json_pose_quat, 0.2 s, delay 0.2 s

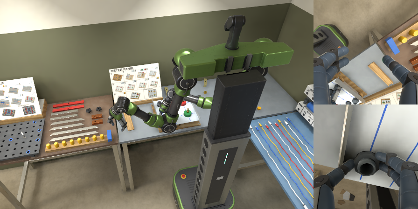R 317 279 76, 1 0 -100, 38 -92 0, 40, tips 0 -29 145, 12 26 146, -12 31 147. L 152 636 261, 0 0 -100, 67 74 0, 64, tips 0 41 145, 12 -40 146, -12 -40 146. Base. Camera -931 596 1423, 72 -15 -68, -22 -98 -2
{"right": {"position": [0.317, 0.279, 0.076], "rotation": [0.001, 0.981, 0.195, 0.003], "gripper": 0.040, "thumb": [0.000, -0.029, 0.145], "index": [0.012, 0.026, 0.146], "middle": [-0.012, 0.031, 0.147]}, "left": {"position": [0.152, 0.636, 0.261], "rotation": [0.002, -0.360, -0.933, 0.001], "gripper": 0.064, "thumb": [0.000, 0.041, 0.145], "index": [0.012, -0.040, 0.146], "middle": [-0.012, -0.040, 0.146]}, "base": [0.000, 0.000, 0.000]}

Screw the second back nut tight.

{"right": {"position": [0.316, 0.278, 0.076], "rotation": [0.001, 0.981, 0.194, 0.003], "gripper": 0.025, "thumb": [0.000, -0.016, 0.142], "index": [0.012, 0.018, 0.144], "middle": [-0.012, 0.016, 0.143]}, "left": {"position": [0.151, 0.635, 0.261], "rotation": [0.001, -0.360, -0.933, 0.001], "index": [0.012, -0.040, 0.147]}}
